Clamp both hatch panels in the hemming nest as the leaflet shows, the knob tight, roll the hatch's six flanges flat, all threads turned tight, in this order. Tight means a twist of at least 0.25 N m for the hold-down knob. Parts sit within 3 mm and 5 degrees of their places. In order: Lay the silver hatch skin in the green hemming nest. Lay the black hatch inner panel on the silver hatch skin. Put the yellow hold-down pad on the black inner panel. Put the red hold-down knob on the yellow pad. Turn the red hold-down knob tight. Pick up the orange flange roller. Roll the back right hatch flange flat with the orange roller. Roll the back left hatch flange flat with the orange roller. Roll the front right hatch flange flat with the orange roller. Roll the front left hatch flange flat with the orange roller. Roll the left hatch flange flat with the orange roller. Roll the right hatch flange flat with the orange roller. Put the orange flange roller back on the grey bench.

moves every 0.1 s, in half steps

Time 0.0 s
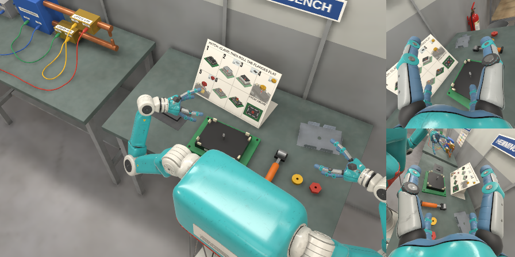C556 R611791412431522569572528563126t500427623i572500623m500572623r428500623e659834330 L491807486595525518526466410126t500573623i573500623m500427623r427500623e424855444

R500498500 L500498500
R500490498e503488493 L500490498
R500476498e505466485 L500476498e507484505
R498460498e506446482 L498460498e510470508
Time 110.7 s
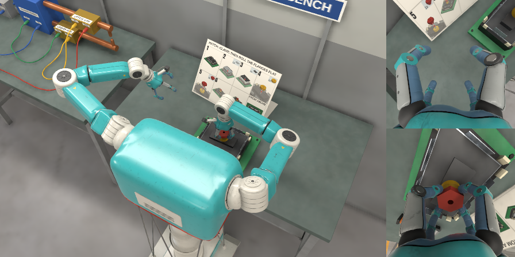C556 R523857485499600500570500572043t500472622i528500622m500528623r472500623e578809438 L456828531553583521574467441094t500553624i554500623m500446623r446500623e360777495

Ri472498487r529498486
Rt500516493i475498488m500476489r526498487
Rt500508498i488499496m500489497r513499496
Rt500499500i500500501m500500501r499500500
Rt500498500i502500500m500502500r498500500
Rt500497500i503500500m500502500r498500500
Rt500496500i504500500m500503500r497500500
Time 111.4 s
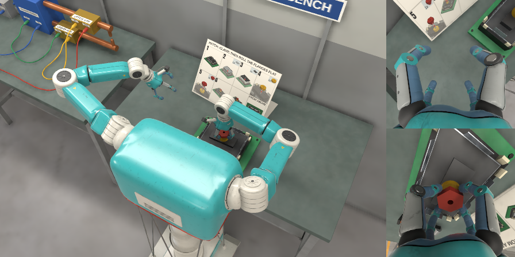C556 R523856485499600500570500571047t500470623i529500623m500531623r469500623e578809438 L456828531553583521574467441094t500553624i554500623m500446623r446500623e360777495

Rt500493500i508500500m500508500r492500500
Rt500493500i508500500
Rr495500500
hold
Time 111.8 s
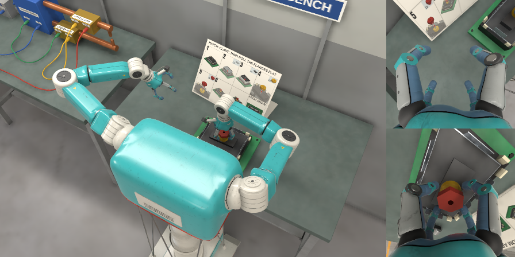C556 R523856484499600500571500571062t500462623i537500623m500538623r462500623e578809438 L456828531553583521574467441094t500553624i554500623m500446623r446500623e360777495

hold
hold
R500488498t500494500i506500500m500506500r494500500 Lt500496499i495500500m500505500r506500500
R502480498t500488500i512500500m500512500r488500500
R503468497502500500500 Lt500497500i495500500m500505500r506500500
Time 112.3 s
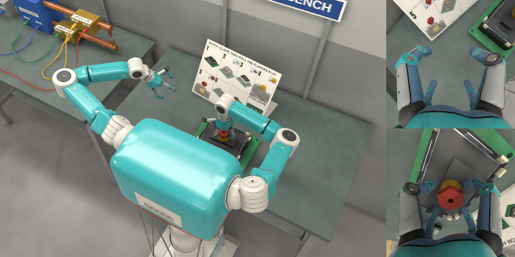C556 R523855484499600500571500571073t500457623i543500623m500543623r457500624e578808439 L456828531553583521574467441088t500550623i551500623m500449623r450500623e360777495

R507456494504502501500t500493500 Lt500498500i495500500m500505500r506500500
R522446487508506507500 Lt500498500i495500500m500505500r505500500
R539444479513510512500 Lt500498500i495500500m500505500r505500500
R557454469516514515500r499500500 Lt500497500i495500500m500505500r505500500
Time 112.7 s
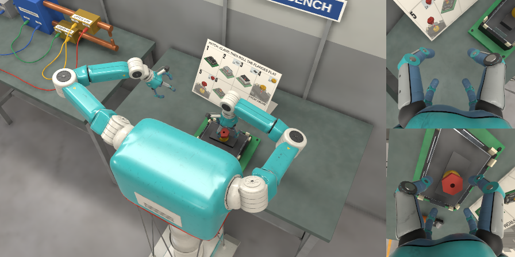C556 R528845482495600506574499568087t500450623i550500623m500550623r450500623e585805435 L456828531553582521574467441080t500548623i546500623m500454623r456500623e360777495

R571466460518518517500 Lt500496500i495500500m500505500r505500500
R582482454514522516500 Lt500495500i495500500m500505500r505500500
R591496450509524512500 Lt500495500i495500500m500505500r505500500
R594510451504524507500 Lt500495500i495500500m500505500r505500500
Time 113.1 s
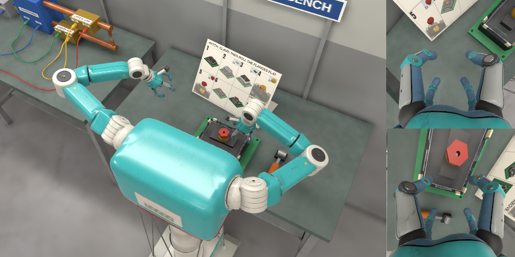C556 R542841474487598518582501557087t500450623i550500623m500550623r450500623e602808416 L456828531553582521574467441071t500544623i541500623m500459623r460500623e360777495

R594520451499524504500e551500403 Lt500495500i495500500m500505500r505500500
R590530452492524500500e542496411 Lt500495500i495500500m500505500r505500500
R586536455489522496500 Lt500495500i495500500m500505500r505500500
R581544458484522493500 Lt500495500i495500500m500505500r505500500
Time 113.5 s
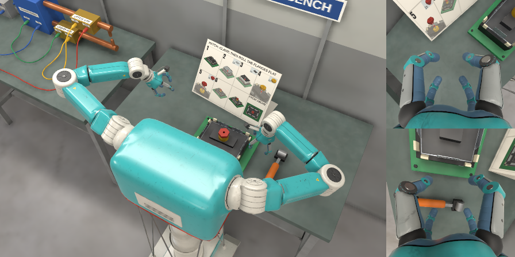C556 R565847463489598517592503540087t500450623i550500623m500550623r450500623e611808396 L456828531553583521574467441058t500537623i535500623m500465623r467500623e360777495

R576548461480520492500 Lt500495500i495500500m500505500r504500500
R563548468479516490500 Lt500495500i495500500m500505500r504500500
R548542475483514489500 Lt500495500i495500500m500505500r504500500
R533532483488510490500 Lt500495500i495500500m500505500r504500500
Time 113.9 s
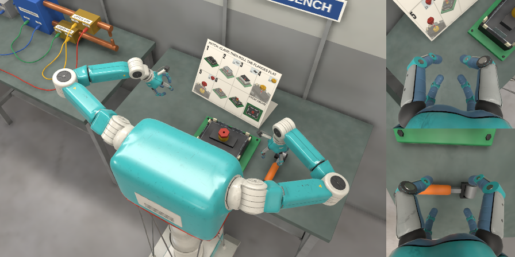C556 R579858455497600504596502527087t500450623i550500623m500550623r450500623e613808390 L456828531553583521574467441047t500531623i529500623m500471623r471500623e360777495

R520520488490506494500 Lt500495500i495500500m500505500r504500500
R509508494 Lt500495500i495500500m500505500r504500500
R502502498 Lt500495500i495500500m500505500r504500500
Lt500495500i495500500m500505500r504500500
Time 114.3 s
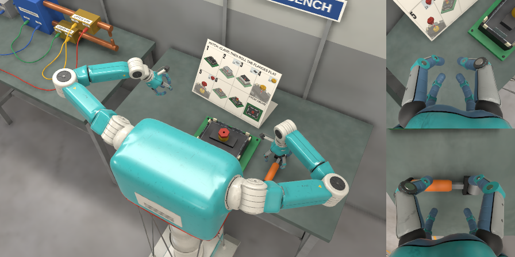C556 R582861454500600500597500524087t500450623i550500623m500550623r450500623e613809389 L456828531553583521574467441037t500526623i524500623m500475623r475500623e360777495

Lt500495500i495500500m500505500r504500500
Lt500495500i495500500m500505500r504500500
Lt500495500i495500500m500506500r504500500
Lt500495500i495500500m500506500r504500500
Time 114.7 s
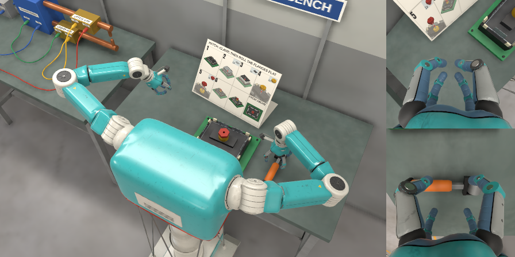C556 R582862454500600500597500524087t500450623i550500623m500550623r450500623e613809389 L456828531553583521574467441025t500520623i519500623m500481623r479500623e360777495

Lt500495500i495500500m500506500r505500500
Lt500495500i495500500m500506500r505500500
Lt500495500i495500500m500506500r505500500
Lt500495500i494500500m500506500r505500500
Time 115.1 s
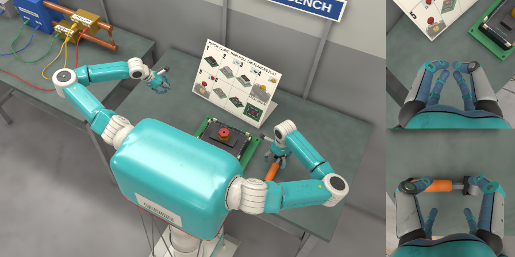C556 R582861454500600500597500524087t500450623i550500623m500550623r450500623e613809389 L456828531553583521574467441011t500513623i513500623m500488624r485500623e360777495

Lt500495500i494500499m500506499r505500500
Lt500495500i494500499m500507499r505500500
Lt500495500i494500500r505500500
Rt500502500i498500500m500499500r501500500 Lt500495500r505500500
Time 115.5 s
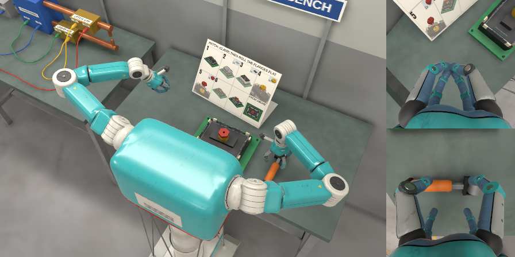C556 R582861454500600500597500524087t500450623i550500623m500550623r450500623e613809389 L456828531553583521574467441001t500508623i509500624m500493624r489500623e360777495

R500502498t500505500i495500500m500495500r504500500 Lt500495499i494500499m500504499r506500499
R502508498 Lt500496499r507500499
R502516498t500504500i495500500m500495500r505500500 Lt500494496i489500494m500510495r509500495
R502526498t500504500i495500500m500495500r505500500 Lt500486492i478500487m500521487r519500488
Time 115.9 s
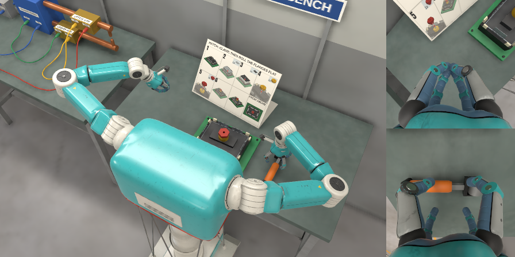C556 R582864453500600500597500524078t500454623i546500623m500546623r453500623e613810389 L456828531553583521574467441000t500506624i508500625m500494625r492500625e360777495

R502536498t500505500i495500500m500495500r505500500 Lt500479486i469500477m500530477r529500478
R502540498500498498500t500505500i495500500m500495500r505500500 Lt500476483i466500472m500533472r532500474
R500538500t500505500i495500500m500495500r505500500 Li466500471r531500474
R500532500t500505500i495500500m500495500r505500500
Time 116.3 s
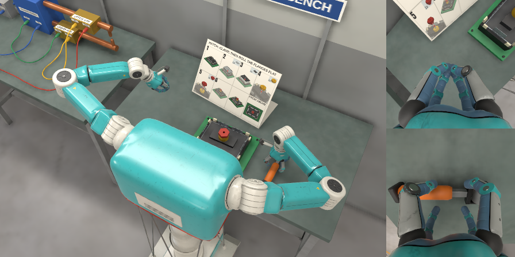C556 R583873453501600499597500525067t500460623i540500623m500541623r459500623e611814388 L456828531553583521574467441000t500504623i506500624m500495624r494500623e360777495

R500524498t500505500i495500500m500495500r505500500
R498514498t500505500i495500500m500495500r505500500
R498506500t500505500i495500500m500495500r505500500
Rt500505500i495500500m500495500r506500500
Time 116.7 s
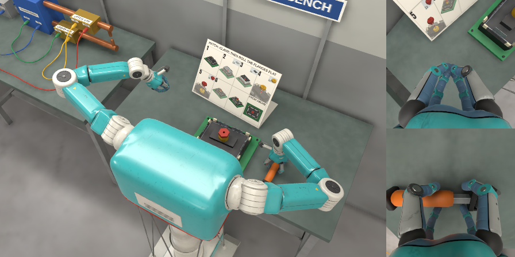C556 R583877453501600499597499525056t500466623i535500623m500535623r464500624e610816388 L456828531553583521574467441000t500504623i506500624m500495624r494500623e360777495

Rt500505500i495500500m500495500r506500500
R500496498t500505500i495500500m500495500r506500500
Rt500505500i495500500m500495500r501500500
Rt500499500i495500500m500495500
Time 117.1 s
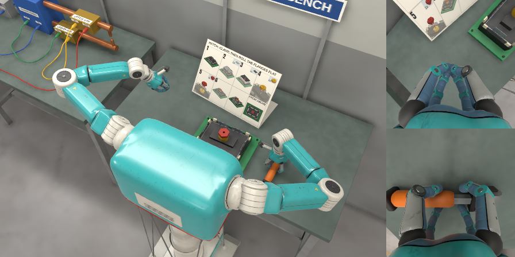C556 R583877453501600499597499525046t500471623i530500623m500530623r468500624e610816388 L456828531553583521574467441000t500504623i506500624m500495624r494500623e360777495

Rt500499500i495500500m500495500
Ri495500500m500495500
Ri495500500m500495500
Ri495500500m500495500
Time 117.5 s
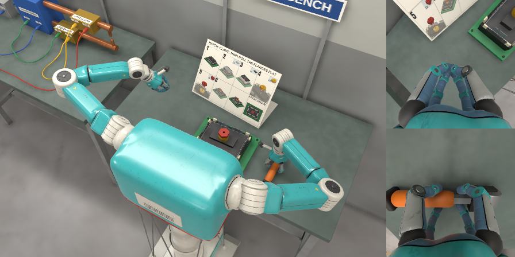C556 R583877453501600499597499525040t500470623i524500623m500524623r467500624e610816388 L456828531553583521574467441000t500504623i506500624m500495624r494500623e360777495

Ri495500500m500495500
Ri495500500m500494500
Ri495500500m500494500
Ri495500500m500499499
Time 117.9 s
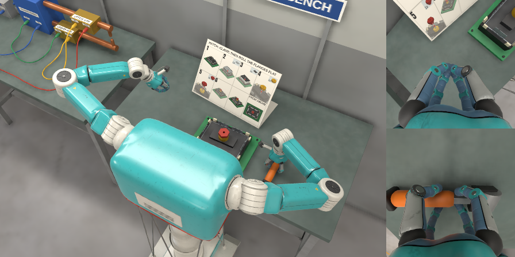C556 R583877453501600499597499525036t500470623i518500623m500520624r467500624e610816388 L456828531553583521574467441000t500504623i506500624m500495624r494500623e360777495

Ri495500500m500500499
Ri495500500
Rt500507498i491500496m500488496r511500497
Rt500517493i479500486m500475487r525500490
Rt500518492i476500483m500473484r528500488
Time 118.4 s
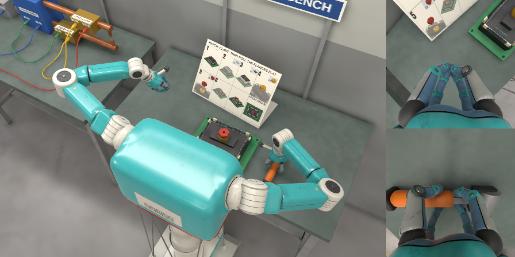C556 R583877453501600499597499525032t500472623i514500623m500518623r470500623e610816388 L456828531553583521574467441000t500504623i506500624m500495624r494500623e360777495

Rt500518493i476500484m500474485
Rt500519491i474500482m500472482r528500486
Rt500521490i472500479m500470480r531500484
Rt500523488i470500477m500468477r533500482
Rt500523489m500468478
hold
Ri470500478
hold
R500492498
hold
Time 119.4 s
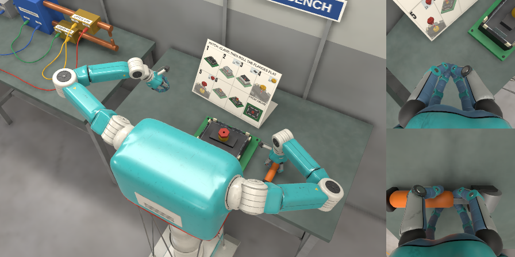C556 R583877453501600500597499525029t500474622i514500622m500516622r472500622e610817388 L456828531553583521574467441000t500504623i506500624m500495624r494500623e360777495

Rt500522489i472500479m501469478r531500483
Rt500515493i479500487m501477486r523500490
Rm501477486
R498490498m501477486 L498494498
R498484498m501477486r523499490 L496482501500498498500
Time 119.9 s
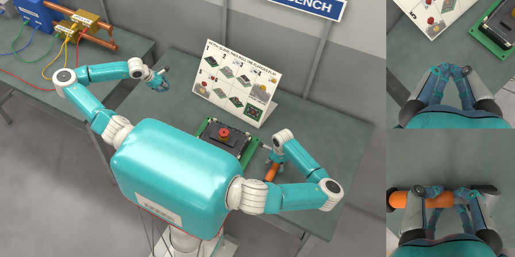C556 R583877453501600499597500525030t500473622i514500622m500516622r472500622e610816388 L456827531553583521574467442000t500504623i506500624m500495624r494500623e360777494

R500476500502500502500i478499486m502477486r523499490 L492466502497494497500
R499464504504500501500t500516494i478499486m502477486r523499490 L487446505496492493500
R496446511511498502500t500518493i476499484m502474484r526499488 L481428506494490489500
R491432524520494506500t500520491i473499481m502471481r529499486 L475408509491486488500
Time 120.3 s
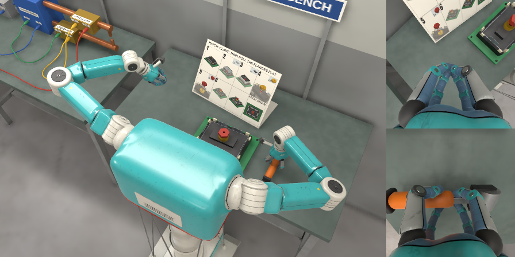C556 R582869455499600505596500526030t500473622i514500622m500516623r472500622e611814388 L453815532556580521576460448000t500504623i506500624m500495624r494500623e358771491

R488424537531492510500t500523489i470499478m502469477r532499483 L472394510491484486500
R482418551541488512500i470499478m502468477r532499483 L472388512489484486500
R480416560548486512500i470499478m502468477r532499483e509482484 L472388512488484484500
R477416566552486513500i470499478m502468477r532499483e505492485 L472388512488484484500
